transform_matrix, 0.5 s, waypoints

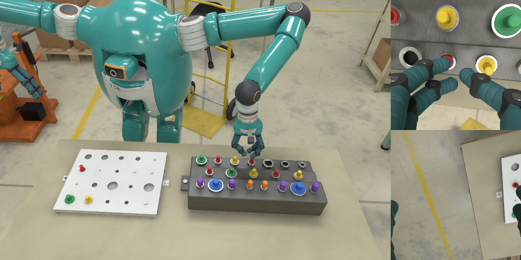R 340 -285 277, 0 0 -100, 0 100 0, 126, tips 0 -75 146, 12 74 147, -12 74 147. L 281 475 106, 4 13 -99, 17 -98 -12, 5, tips 0 12 145, 12 -14 147, -12 -5 144. Base. Camera 960 456 830, -71 -17 -69, -23 97 0
right matrix: -1.000 0.000 0.003 0.340 0.000 1.000 0.000 -0.285 -0.003 0.000 -1.000 0.277; gripper: 0.126; thumb: 0.000 -0.075 0.146; index: 0.012 0.074 0.147; middle: -0.012 0.074 0.147
left matrix: 0.984 0.174 0.044 0.281 0.167 -0.978 0.128 0.475 0.065 -0.118 -0.991 0.106; gripper: 0.005; thumb: 0.000 0.012 0.145; index: 0.012 -0.014 0.147; middle: -0.012 -0.005 0.144
base: 0.000 0.000 0.000

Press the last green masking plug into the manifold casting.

right matrix: -1.000 0.000 0.002 0.340 0.000 1.000 0.000 -0.285 -0.002 0.000 -1.000 0.276
left matrix: 0.984 0.173 0.042 0.360 0.167 -0.978 0.122 0.310 0.063 -0.113 -0.992 0.119; gripper: 0.017; thumb: 0.000 0.017 0.145; index: 0.012 -0.017 0.147; middle: -0.012 -0.017 0.146
